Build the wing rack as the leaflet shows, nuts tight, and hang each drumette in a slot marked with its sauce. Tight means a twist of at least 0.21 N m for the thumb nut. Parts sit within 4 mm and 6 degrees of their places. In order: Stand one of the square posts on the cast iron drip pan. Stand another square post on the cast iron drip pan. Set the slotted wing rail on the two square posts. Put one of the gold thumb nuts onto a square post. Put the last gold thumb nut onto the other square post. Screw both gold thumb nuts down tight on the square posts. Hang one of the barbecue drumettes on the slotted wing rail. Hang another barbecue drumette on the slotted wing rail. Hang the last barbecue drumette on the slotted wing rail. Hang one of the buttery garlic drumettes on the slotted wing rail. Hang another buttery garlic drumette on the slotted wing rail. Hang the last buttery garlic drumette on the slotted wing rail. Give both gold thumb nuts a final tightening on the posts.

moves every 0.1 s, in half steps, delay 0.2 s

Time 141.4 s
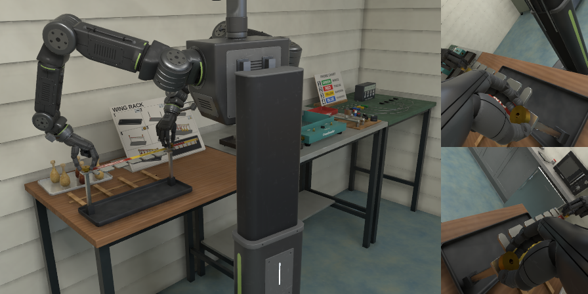C519 R450624633500600500460500408022t513521605i520556606m505556606r492534556l482533550e509528665 L387624575501600500406500466026t513481605i520443605m505442606r491464547l482465543e395516549

R504500500500508500500t502522493i498491497m500490496l501500498e504504504 L502498498500464500500t500503500m500496499r500501503l500501504
R504498498500516500500t503525491i498488497m500488495r500500497e504496502 L504498498500428500500m500499499r501502504l500501503
R504498498500536500500l501500498 L502498498500394500500r500502503
R502498496500574500500i498488496m499487494r500500498l501500498 L502498498502374502500l500500501
R502498498500600500500r500500498l500500498 L502498498502374502500r500500502l501500501
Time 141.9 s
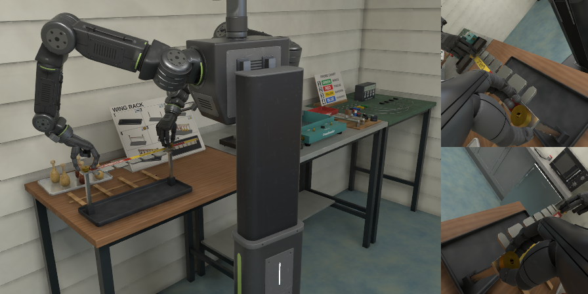C519 R450624633500600500453500412019t513523604i520555605m506556605r492534553l483533548e510528666 L387624575500600499421500439036t513485605i520437605m505436605r492466552l482467547e396515540

R504498500500602500500i498488496r500500498l500500498 L504498498500392500500l501500501
R504498502502588500500 L504498498500410500500l500500501
R504498502502578502500m500487495r500500498l500500498 L502498500500422500500r500500501l500500501
R502498502500570502500e496500498 L504498498500432500500l500500501
R504498500500562500500e502514506 L506500498500440500500l500500501
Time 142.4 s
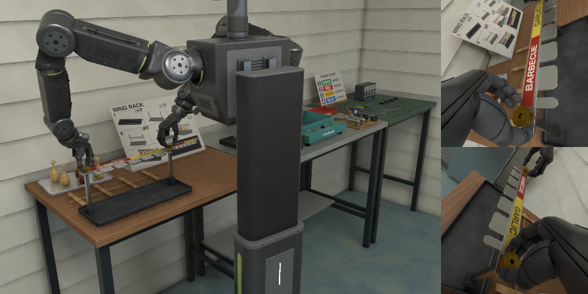C519 R450624633500600500405500467019t513523604i520554605m505556605r492534550l482533545e511522664 L386624574500600500502500400036t513485605i520437605m505436605r492467555l482467548e401516517

R504498498500556500500t502524491r500501498l500501499e503526510 L508500501500446500500l500500501
R504498498502554500500e507536515 L508500505500448500500e524558446
R504498500500554500500e509544517 L504498504500448502500e514540471
R504498502500570500500e509572519 L502498502500430502500
R504498502500596500500t503524491r499501499l500501499e499600512 L502496502500404502500
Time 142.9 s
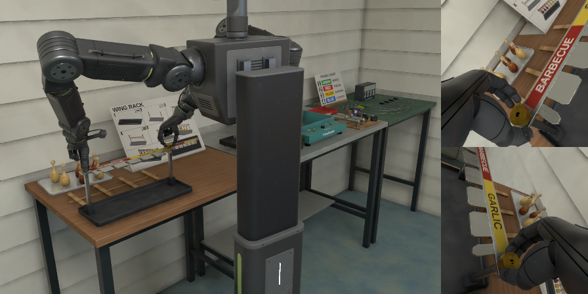C519 R450624632500600500400500509019t512523604i520554605m506556605r492535548l482534543e513528667 L387624574501600499542499409036t513485605i520437605m505436605r492467555l482467549e408529500

R506498500500618500500 L502496502502410502500
R506498498500630500500e441556460 L502496500502444504500
R504498498502604500500e431512449 L500498498500478502500
R502498496504560500500
hold
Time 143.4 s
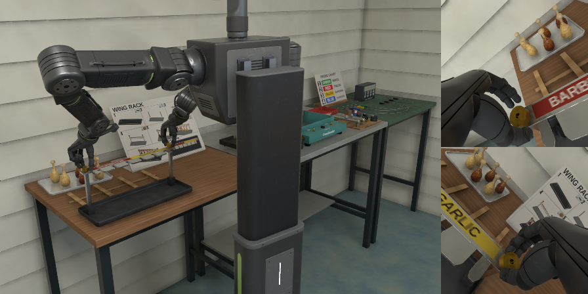C519 R450624633500600499438501579019t512523604i520554605m506556605r491535547l482535543e506543664 L387624575500600500583500444036t513485605i520437605m505436605r492467555l482467549e407536500

hold
hold
Rt504524491r500501500
hold
hold
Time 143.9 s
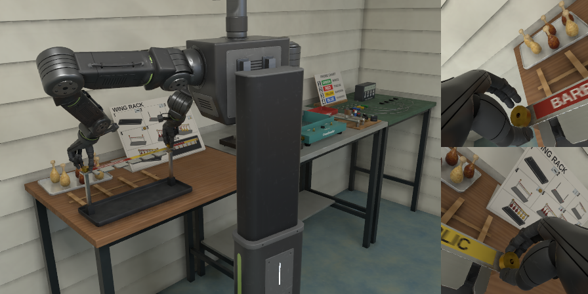C519 R450624633500600500452500588019t513523604i520554605m506556605r491536547l482535543e504542662 L387624575500600500584500445036t513485605i520437605m505436605r492467555l482467549e407535500

L502500498
L502500498
hold
hold
R502498500t502518494i499492497m499490496 Lt500496500i500503500m500503500
R502498500500498500500t501505499i500498499m500497499 Lt500494500i500505500m500505500
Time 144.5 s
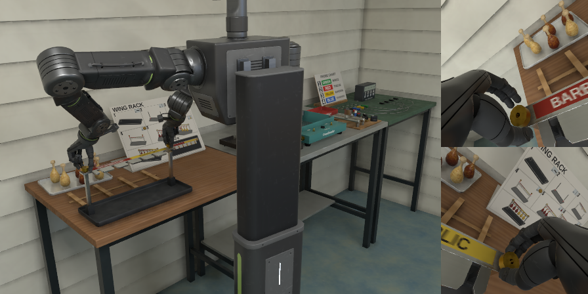C519 R450624633500600500452500588019t513523604i520554605m506556605r491536547l482535543e504542662 L387624574500600500584500445036t513485605i520437605m505436605r492467555l482467549e407535500

Rt500499500i500501500m500501500 L504500500500502500500
Rt500499500i500501500m500501500 Lt500495500i500504500m500505500
R504498498500496502500t500499500i499502500m500502500 Lt500495500i500504500m500505500
R502498498500492502500t500498500i500502500m500502500 L502498498500502500500t500495500i500504500m500505500
R502498498500484500500t500494500i500506500m500506500r500500501l500500501 L502498498500504500500t499500500i500502500m500499500
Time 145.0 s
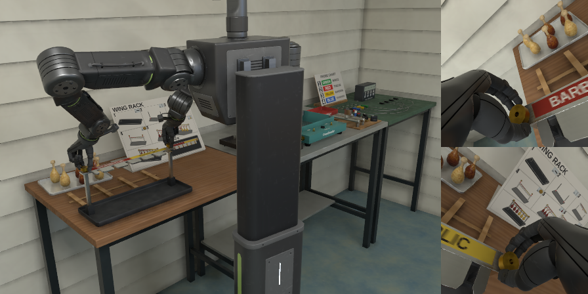C519 R450624633500600500451500587024t513521605i520557605m506558606r491536547l482535543e504542662 L387624575500600500583500444024t513479605i520443605m505442605r492467555l482467549e407535500

R502498500500470500500i500506500r500498503l500499503e509482509 L502498498500506502500t500490497i500503499m500504498
R502498500500434500500r500499503l501498505 L504498500500516502500t502480493i499508497m500508496r500500498l501500498e504498494
R504500500500400500500r500499505e546458533 L504498500500530500500t503474490i498511496m499512495
R504500498500376500500r500499504l500500503e552452534 L504498500500566498500t502476491i498512496r500500497
R506496498500372500500t499500500r500500503l500500502 L506498498498596498500i498513496m500512496l500500498
